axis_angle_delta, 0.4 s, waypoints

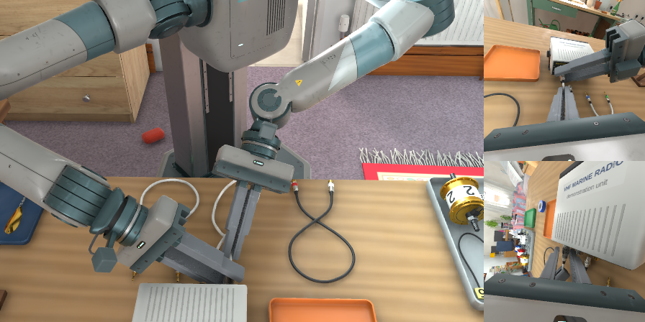R 564 -445 55, 61 54 -59, -38 -46 -81, 26. L 524 -410 50, 43 -70 -57, -65 -68 34, 4. Camera 879 -678 677, -56 46 -69, 63 77 0

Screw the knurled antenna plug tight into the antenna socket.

right position: 0.0 0.1 0.0; rotation: -0.77 0.64 -0.01 35.2
left position: 0.0 0.0 0.0; rotation: -0.11 -0.37 0.92 0.2; gripper: 0.0
